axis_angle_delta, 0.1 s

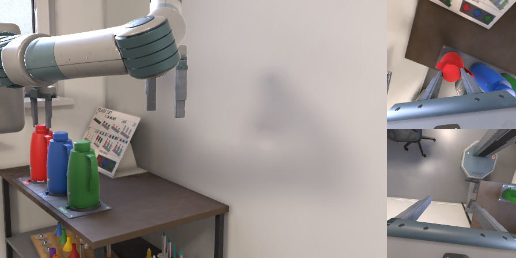R 397 -390 445, 0 0 -100, 0 100 0, 128. L 380 577 251, 0 1 -100, 56 -83 0, 56. Base. Camera -243 -1421 626, 57 80 -19, 82 -58 2

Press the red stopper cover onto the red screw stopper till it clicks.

right position: 0.1 0.2 0.1
left position: 0.1 0.2 0.2; rotation: -0.20 0.09 0.98 2.6; gripper: 4.6
base: 0.0 0.0 0.0
